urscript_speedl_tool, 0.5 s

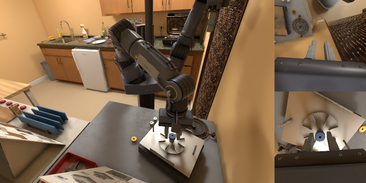R 112 427 312, 0 100 0, -98 0 18, 34. L 316 97 609, 1 100 0, 63 0 77, 20. Base. Camera 539, -3 56 83, 100 6 0

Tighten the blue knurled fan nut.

speedl(in_tool([0.000, -0.001, 0.000, 0.00, 0.00, -0.01]), a=5) # right
rq_move(252) # right
speedl(in_tool([0.000, 0.000, 0.000, 0.00, 0.00, 0.00]), a=5) # left
rq_move(210) # left
set_base([0.000, 0.000, 0.000])
